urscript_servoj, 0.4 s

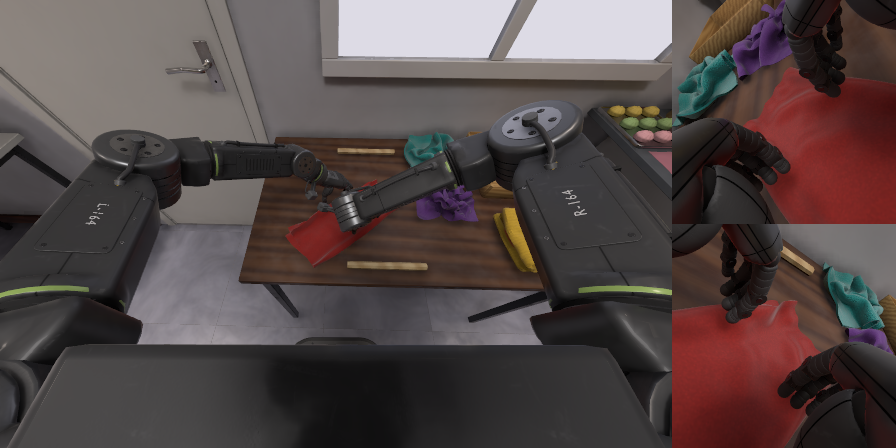R joints 91 16 -126 107 50 -81 137, 476 -71 808, 0 0 -100, 85 -52 0, 60, tips 13 3 104, 18 76 106, 4 75 105, -11 76 102, -23 78 91. L joints 83 20 -115 74 109 -28 -27, 561 0 807, 0 1 -100, -35 94 0, 60, tips 12 -3 105, 18 -76 105, 3 -76 105, -10 -76 102, -23 -76 91. Torso joints 706. Base. Head 0 58. Camera 124 0 1362, 53 0 -85, 0 -100 0
servoj([1.5892, 0.2719, -2.1980, 1.8631, 0.8686, -1.4099, 2.3915]) # right
rq_move(65) # right
set_thumb([0.013, 0.003, 0.104]) # right
set_index([0.018, 0.076, 0.106]) # right
set_middle([0.004, 0.075, 0.105]) # right
set_ring([-0.011, 0.076, 0.102]) # right
set_little([-0.023, 0.078, 0.091]) # right
servoj([1.4547, 0.3480, -1.9998, 1.2968, 1.8943, -0.4807, -0.4743]) # left
rq_move(66) # left
set_thumb([0.012, -0.003, 0.105]) # left
set_index([0.018, -0.076, 0.105]) # left
set_middle([0.003, -0.076, 0.105]) # left
set_ring([-0.010, -0.076, 0.102]) # left
set_little([-0.023, -0.076, 0.091]) # left
set_torso([0.706])
set_base([0.000, 0.000, 0.0000])
set_head([0.0017, 1.0109])

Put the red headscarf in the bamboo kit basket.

servoj([1.5887, 0.2614, -2.2142, 1.8546, 0.8668, -1.3996, 2.4063]) # right
rq_move(66) # right
set_index([0.018, 0.075, 0.106]) # right
set_little([-0.023, 0.077, 0.091]) # right
servoj([1.4482, 0.3425, -2.0027, 1.2921, 1.8892, -0.4739, -0.4715]) # left
set_little([-0.023, -0.078, 0.091]) # left
set_torso([0.705])
set_base([0.000, 0.000, -0.0001])
set_head([0.0030, 1.0097])
